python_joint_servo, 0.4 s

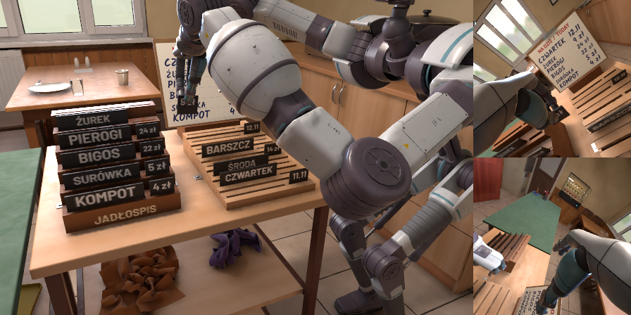R joints 148 44 -63 94 80 -107 46, 723 -221 510, 0 0 -100, 100 0 0, 119, tips 21 -14 152, 30 130 154, 6 130 155. L joints 107 26 -46 98 87 -83 -22, 745 -47 223, 13 -12 -98, -9 99 -13, 0, tips 22 -47 153, 33 -68 154, 9 -66 154. Torso joints 300. Base. Camera 889 829 454, -28 -86 -42, -95 30 1
right.servo_j([2.579, 0.771, -1.102, 1.643, 1.404, -1.870, 0.803])
right.gripper.move(0.119)
right.move_thumb(0.021, -0.014, 0.152)
right.move_index(0.030, 0.130, 0.154)
right.move_middle(0.006, 0.130, 0.155)
left.servo_j([1.871, 0.449, -0.806, 1.717, 1.514, -1.443, -0.384])
left.gripper.move(0.000)
left.move_thumb(0.022, -0.047, 0.153)
left.move_index(0.033, -0.068, 0.154)
left.move_middle(0.009, -0.066, 0.154)
torso.move(0.300)
base.move(0.000, 0.000, 0.000)

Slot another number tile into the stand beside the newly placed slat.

right.servo_j([2.579, 0.771, -1.101, 1.643, 1.404, -1.870, 0.804])
left.servo_j([1.944, 0.380, -0.819, 1.475, 1.501, -1.441, -0.559])
left.move_thumb(0.024, -0.070, 0.144)
left.move_index(0.032, -0.058, 0.150)
left.move_middle(0.008, -0.055, 0.149)
